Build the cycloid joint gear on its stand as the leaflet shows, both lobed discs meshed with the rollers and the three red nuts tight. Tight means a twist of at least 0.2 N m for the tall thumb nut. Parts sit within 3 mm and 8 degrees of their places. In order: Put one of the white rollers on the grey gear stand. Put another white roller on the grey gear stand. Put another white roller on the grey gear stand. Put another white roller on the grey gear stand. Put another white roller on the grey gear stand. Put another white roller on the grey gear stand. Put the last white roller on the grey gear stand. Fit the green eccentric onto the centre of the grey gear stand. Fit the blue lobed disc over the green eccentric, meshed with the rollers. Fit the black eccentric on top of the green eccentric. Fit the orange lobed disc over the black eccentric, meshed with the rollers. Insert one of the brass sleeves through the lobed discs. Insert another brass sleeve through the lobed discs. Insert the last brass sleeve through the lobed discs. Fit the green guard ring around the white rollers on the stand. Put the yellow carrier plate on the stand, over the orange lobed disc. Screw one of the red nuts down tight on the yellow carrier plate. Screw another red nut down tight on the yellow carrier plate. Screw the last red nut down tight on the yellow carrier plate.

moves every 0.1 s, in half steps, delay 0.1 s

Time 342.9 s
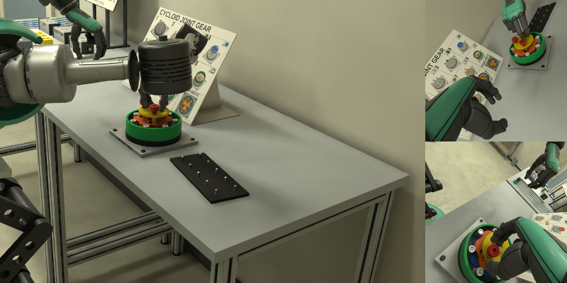C524 R474627583501600501413500550033t515523624i524571626m506571626r490540566l478540559e486573492 L417613638500600500400500509036t515479625i524428626m506428625r490460566l479461559e311578636

R498500500498384500500e478512615
R498500500498382498500
R500500502498384498500
R498502502498416498500e468498576
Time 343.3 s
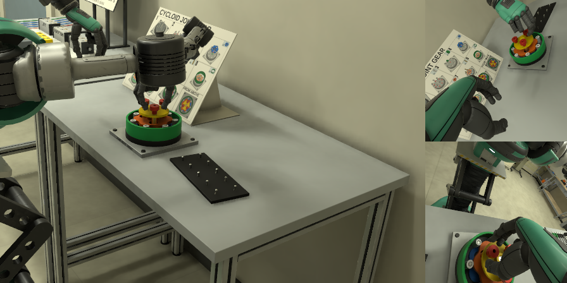C524 R473627583500600501404500471033t515523624i524571626m506571626r490540566l478540559e480576514 L417613639500600500400500509036t515479625i524428626m506428625r490460566l479461559e311578636

R500500500498460498500
R502498498
hold
Rt500501500i500497500m500498500
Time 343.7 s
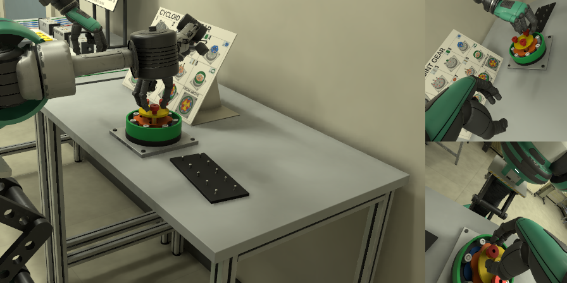C524 R473627583500600501411501454033t515523624i524571626m506571626r490540566l478540559e478575518 L417613638500600500400501509036t515479625i524428626m506428625r490460566l479461559e311578636

Rt500505500i500494500m500494500
Ri500494500
Rt500505500i500493500m500494500
Rt500504500i500493500m500494500
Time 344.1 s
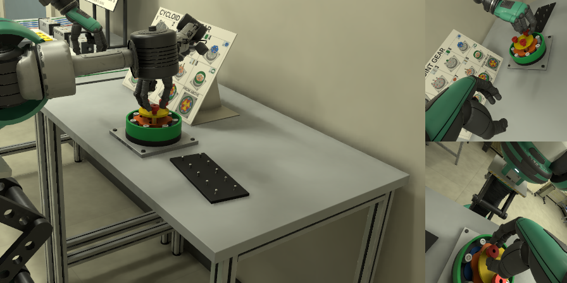C524 R473627583501600500411501455022t515528624i524564626m506565626r490540566l478540559e478575518 L417613639501600500400501509036t515479625i524428626m506428625r490460566l479461559e311578636

Rt500499500i500493500m500494500
Rt500502499i499497499m500498499
Rt501510497i499495497m500496497r500501498l501500499
Rt502517495i498493497m500494496r500500497l501500497
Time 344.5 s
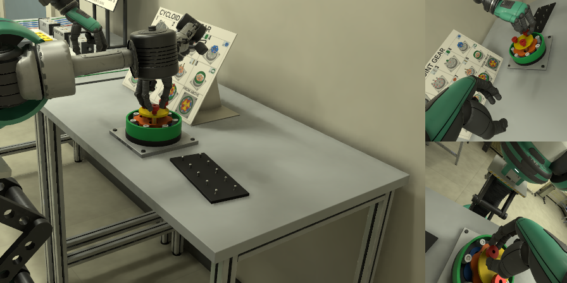C524 R473627583501600500411501455020t515528624i524562626m506563626r490540566l479540559e478575518 L417613638501600500400501509036t515479625i524428626m506428625r490460566l479461559e310578636

Rt502518495i498491497m500492497r500500497
Rm500492497r500500497
R500498500500516500500r500500497l500500498
R500498498500538500500r500500497l500500498
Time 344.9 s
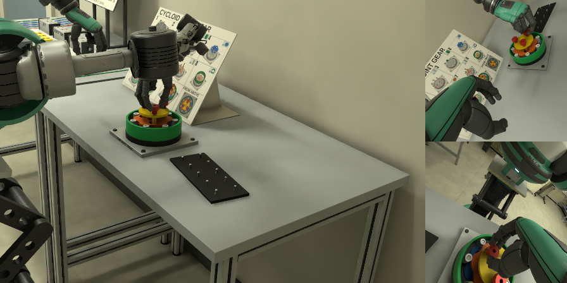C524 R473627583501600500409501458018t515530624i524562626m507563625r490540562l479540556e479575517 L417613639501600500400501509036t515479625i524428626m506428625r490460566l479461559e311578636

R502498498500570500500r500500497l500501498e525498441
R502500498500596500500
R501500496500612500500r500501497l500501498e532492394
R501500496502616500500
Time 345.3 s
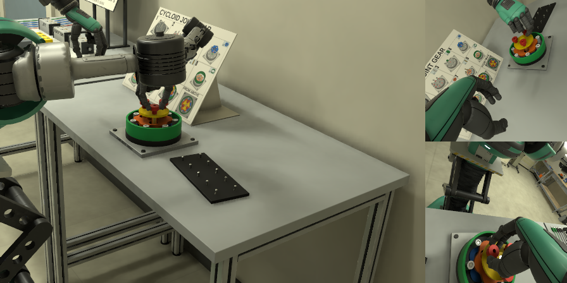C524 R473627583501600499401501516018t514530624i524562626m507563625r490540559l479541554e484574502 L417613639501600500400501509036t515479625i524428626m506428625r490460566l479461559e310578636

R502500498502616500500e514480388
R500500498502616500500m499491496r499501499l500501498
R499500496500612500500e496460414
R499500496502602502500e488442439 Le500502500
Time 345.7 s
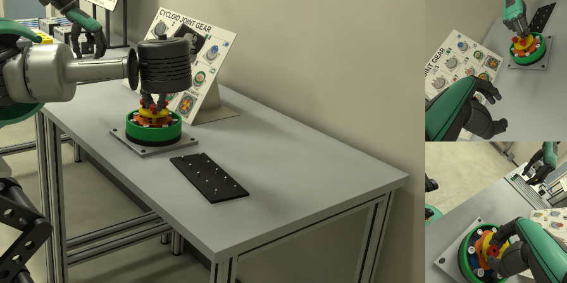C524 R473627583501600499443501582018t514530624i524562626m506563625r490541557l478542551e486569483 L417613639501600500400501509036t515479625i524428626m506428625r490460566l479461559e310578636

R500500498502594500500r500501499
R500498498502584500500e477422483
R499500496500578500500
R499500496500576500500e485456506
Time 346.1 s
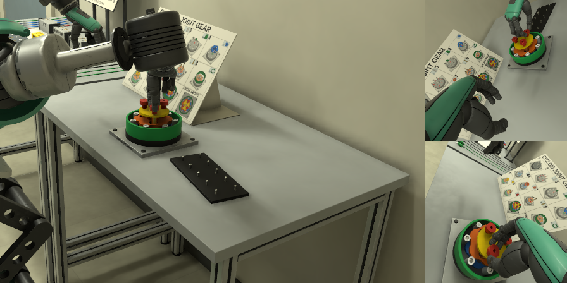C524 R473627583499600501500499600018t515530624i524562626m506563625r490542556l478542551e482555479 L417613639501600500400501509036t515479625i524428626m506428625r490460566l479461559e311578636

R499500496498580498500
R500500498500586498500
R500500498500592498500
R500500498500604498500
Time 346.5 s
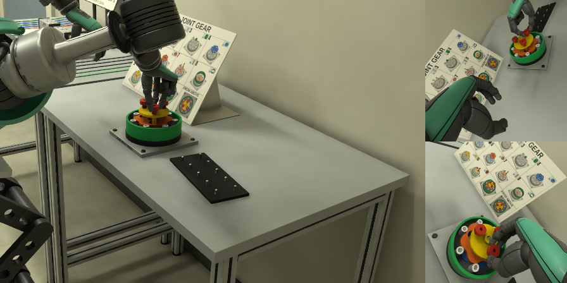C524 R473627583499600501555500583018t515531624i524563626m506564625r490542556l478542551e480550484 L417613639500600500400500509036t515479625i524428626m506428625r490460566l479461559e311578636

R500500498500612498500e479474595
R500498498498616498500
R498498498498616498500e467486609
R498500498498616498500
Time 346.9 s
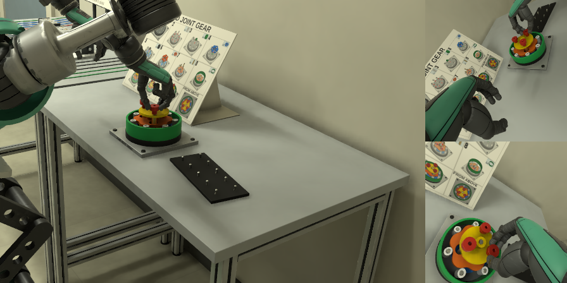C524 R473627583499600502598501519018t516530624i524563626m506563625r490542556l478542551e475546504 L417613639500600500400500509036t515479625i524428626m506428625r490460566l479461559e311578636

R498498500498616498500e467512596
R500498500498616500500
R500498500500614500500e473528573
R500498498500614500500
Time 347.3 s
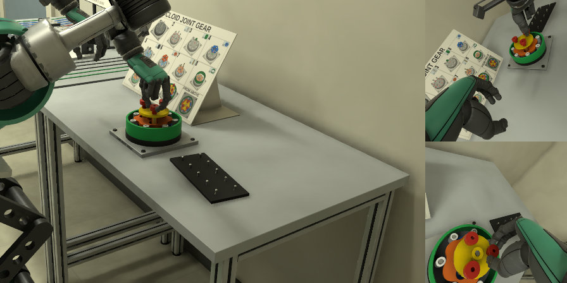C524 R473627583500600501581501441018t516530624i524563626m506563625r490542556l478542551e469550521 L417613639500600500400500509036t515479625i524428626m506428625r490460566l479461559e311578636

R500498498500594500500
R498498498498552500500
R498498498500516500500
hold
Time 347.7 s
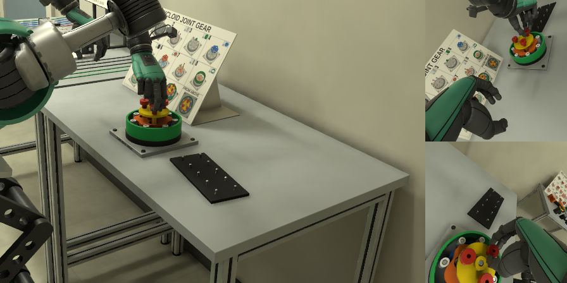C524 R473627584501600501548500412018t516530624i524563626m506563625r490542556l478542551e468555526 L417613639500600500400500509036t515479625i524428626m506428625r490460566l479461559e311578636

hold
R498498498500496500500t500508498i499494498m500496499
R498500498500492500500t500501500i500499500m500499500
R498500498500476500500t500499500i500501500m500501500
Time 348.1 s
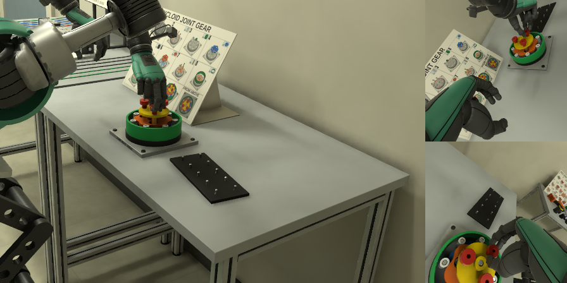C524 R473627583501600501550500413019t516529624i524563626m506563625r490542556l478542551e468555526 L417613639500600500400500509036t515479625i524428626m506428625r490460566l479461559e311578636

R500498498500456500500t500499500i500502500m500502500e502480486
R500498498500424500500t499498500i500502500m500502500
R500498500500400500500t499498500i500502500m500503500
R500500498500386500500t499494500i499506500m500506500r500498502l500499501e523468431
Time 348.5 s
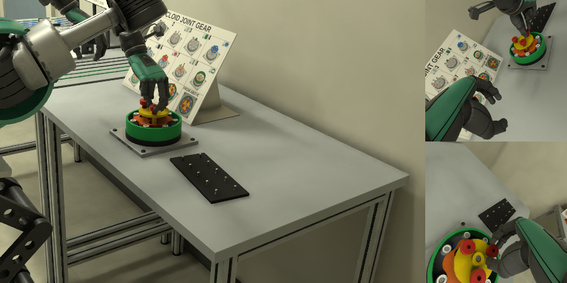C524 R473627583501600501584500446024t516527624i524566626m506566625r490542556l478542551e470550520 L417613639501600500400501509036t515479625i524428626m506428625r490460566l479461559e310578636

R500498498500384500500t499496500i499505499r500498506l501498505
R500498498500384500500l500499504e530480408
R500498498502384500500l501498504e529488400
R500500498502384500500r500500502l501498503
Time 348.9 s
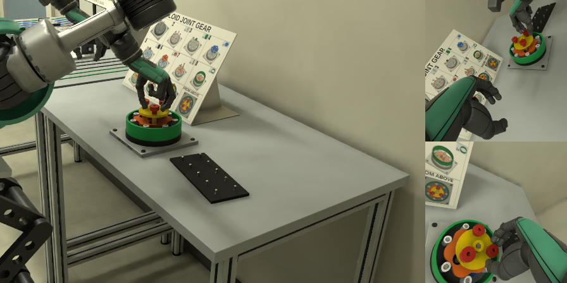C524 R473627583500600500597500524033t515523624i523571625m506571626r490540562l478540555e475546503 L417613639501600500400501509036t515479625i524428626m506428625r490460566l479461559e310578636

R500500498500386502500r500500502l501499503
R502500498500388502500r500500502e523524401
R504498497502392502500r500500502
R502498500502402502500r500500502l500500502
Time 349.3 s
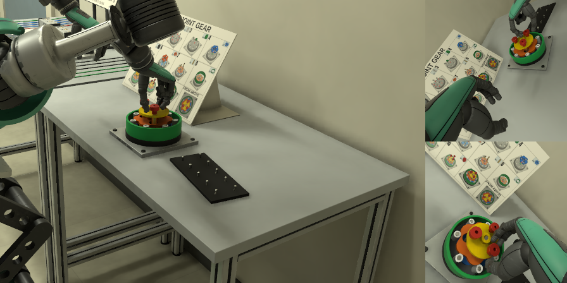C524 R472627583500600499551501586033t515523624i523571625m506571626r490540564l479539558e480550484 L417613638501600500400501509036t515479625i524428626m506428625r490460566l479461559e310578636

R502500500502414502500r500500502
R502498502502422502500
R504498501502424502500
R504498501500424502500
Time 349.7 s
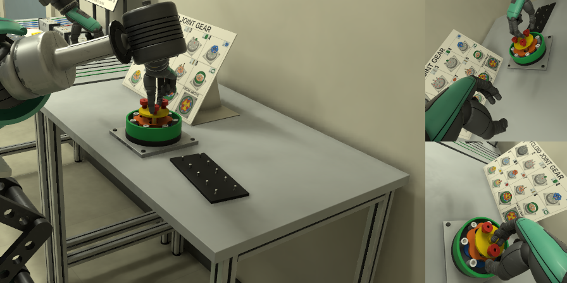C524 R473627583500600500496500600033t515523624i523571625m506571626r490540566l479539560e483557478 L417613639501600500400501509036t515479625i524428626m506428625r490460566l479461559e310578636

R502500500500422502500
R502500500500412502500
R502500500500398500500
R500500502500388500500e506544574
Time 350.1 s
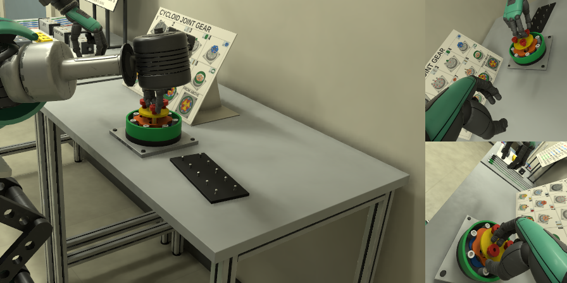C524 R473627583501600500439501579033t515523624i523571625m506571626r490540566l479539560e486570483 L417613638501600500400501509036t515479625i524428626m506428625r490460566l479461559e310578636

R500500502500386502500
R500500502500384502500e489518607
R500500502500382500500
R498500502498382498500e467506613
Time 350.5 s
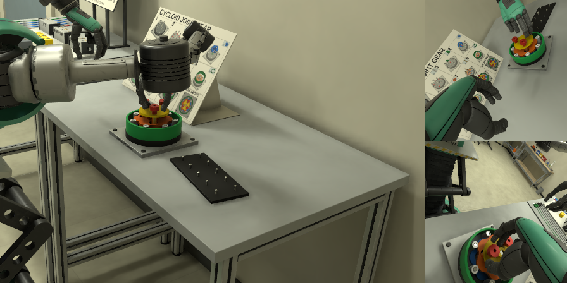C524 R474627583500600501401500511033t515523624i523571625m506571626r490540566l479539560e484575503 L417613638500600500400500509036t515479625i524428626m506428625r490460566l479461559e311578636

R498500502498386498500
R498500502498416498500e467498574
R500500500498460498500
R502498498
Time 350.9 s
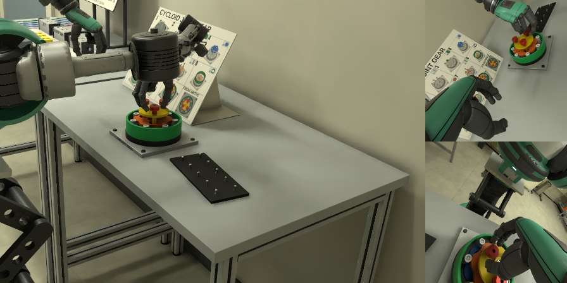C524 R473627584500600501411500455033t515523624i523571625m506571626r490540566l479539560e478575518 L417613639501600500400501509036t515479625i524428626m506428625r490460566l479461559e311578636

hold
Rt500501500m500499500
Rt500505500i500496500m500495500
hold
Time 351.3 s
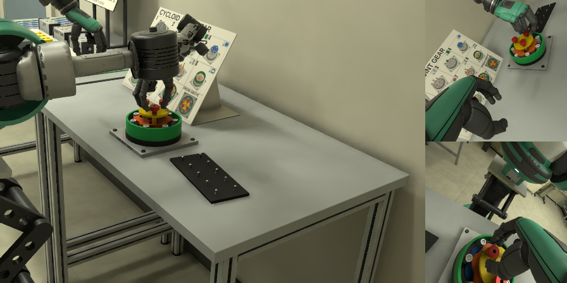C524 R473627583501600500411501455031t515524624i523570625m506569626r490540566l479539560e478575518 L417613638500600500400501509036t515479625i524428626m506428625r490460566l479461559e311578636

Rt500505500i500496500m501495500
Rt500504500i500496500m501495500
Rt500504500i500496500m500495500
Rt500499500i500496500m500499500
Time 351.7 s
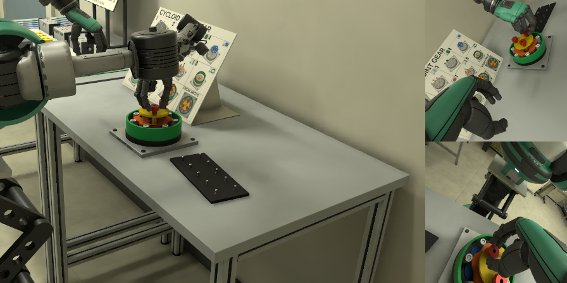C524 R473627583501600500411501455021t515528625i523565625m507564626r490540566l479539560e478575518 L417613639500600500400501509036t515479625i524428626m506428625r490460566l479461559e311578636

Ri500496500
Ri500498500m500500499
Rt500508498i500498499m500495498r500500499l500500499
Rt501515496i499495498m499492497r500500497l500500498
Rl501500497
Rt501513497r500500497l501501497
